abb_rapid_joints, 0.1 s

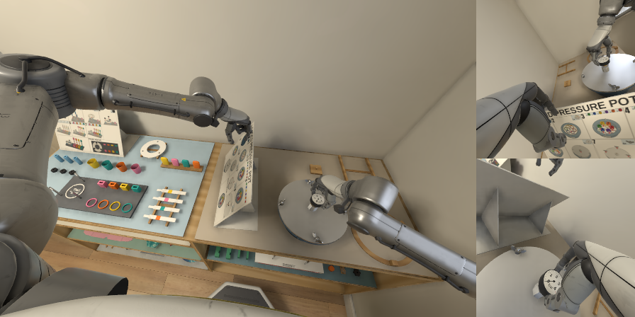R joints 13 58 -43 132 27 -62 40, 496 -244 1021, -1 0 -100, 90 44 -1, 29, tips 13 18 134, 16 77 135, 7 48 67, -11 46 60. L joints 81 56 -90 112 74 -35 19, 635 79 1154, 0 0 -100, -48 87 0, 24, tips 14 -23 135, 17 -79 136, 7 -47 80, -11 -44 71. Torso joints 932. Base. Camera 133 10 1627, 65 9 -76, 14 -99 0
T_ROB_R: MoveAbsJ [13.4,58.3,-43.2,131.6,26.9,-62.1,39.7], vmax, fine, tool0;
T_ROB_R: g_MoveTo 28.6;
T_ROB_R: Set_thumb [13.2,18.0,133.8];
T_ROB_R: Set_index [16.4,77.2,135.2];
T_ROB_R: Set_middle [7.2,48.3,67.3];
T_ROB_R: Set_ring [-10.9,46.5,59.9];
T_ROB_L: MoveAbsJ [81.0,56.3,-89.5,112.4,74.1,-35.3,19.2], vmax, fine, tool0;
T_ROB_L: g_MoveTo 24.0;
T_ROB_L: Set_thumb [13.9,-22.7,134.5];
T_ROB_L: Set_index [16.6,-78.5,135.6];
T_ROB_L: Set_middle [6.8,-47.2,79.8];
T_ROB_L: Set_ring [-10.7,-43.7,71.5];
Set_torso [931.6];
Set_base [0.0,0.0,0.0];

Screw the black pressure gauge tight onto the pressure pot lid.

T_ROB_R: MoveAbsJ [12.5,59.4,-42.7,132.5,27.1,-61.7,39.8], vmax, fine, tool0;
T_ROB_R: g_MoveTo 28.1;
T_ROB_R: Set_thumb [13.2,16.9,133.8];
T_ROB_R: Set_index [16.4,76.4,135.2];
T_ROB_R: Set_middle [7.2,48.1,67.7];
T_ROB_R: Set_ring [-10.9,45.7,60.5];
T_ROB_L: MoveAbsJ [81.0,56.4,-89.5,112.6,73.9,-35.4,19.4], vmax, fine, tool0;
T_ROB_L: g_MoveTo 23.4;
T_ROB_L: Set_thumb [13.8,-22.8,134.5];
T_ROB_L: Set_index [16.5,-78.4,135.6];
T_ROB_L: Set_middle [6.7,-47.4,79.9];
T_ROB_L: Set_ring [-10.6,-43.7,71.5];
Set_base [0.0,0.1,0.0];
